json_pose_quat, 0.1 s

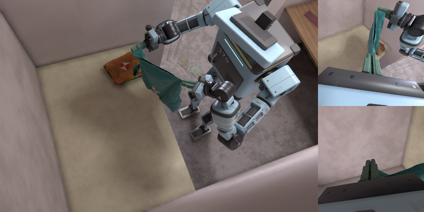R 565 -208 513, 99 8 -8, -8 1 -100, 3. L 429 50 515, 41 -71 -58, -86 -50 0, 3. Base. Camera 909 436 1670, -26 -27 -93, -88 46 11
{"right": {"position": [0.565, -0.208, 0.513], "rotation": [0.502, -0.536, 0.501, -0.457], "gripper": 0.003}, "left": {"position": [0.429, 0.050, 0.515], "rotation": [0.229, 0.770, -0.443, 0.399], "gripper": 0.003}, "base": [0.000, 0.000, 0.000]}

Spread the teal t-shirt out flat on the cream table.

{"right": {"position": [0.566, -0.208, 0.498], "rotation": [0.499, -0.543, 0.502, -0.452], "gripper": 0.004}, "left": {"position": [0.430, 0.051, 0.500], "rotation": [0.224, 0.775, -0.445, 0.389], "gripper": 0.005}}
